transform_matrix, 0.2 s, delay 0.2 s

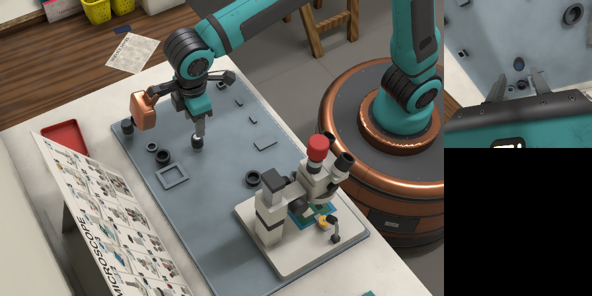R 778 -36 109, 0 0 -100, 10 99 0, 51. Camera 1164 743 1183, -30 -51 -80, -85 53 -2
matrix: -0.995 0.104 -0.002 0.778 0.104 0.995 0.004 -0.036 0.002 0.003 -1.000 0.109; gripper: 0.051

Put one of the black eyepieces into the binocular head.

matrix: -0.995 0.104 0.000 0.778 0.104 0.995 0.003 -0.036 0.000 0.003 -1.000 0.086
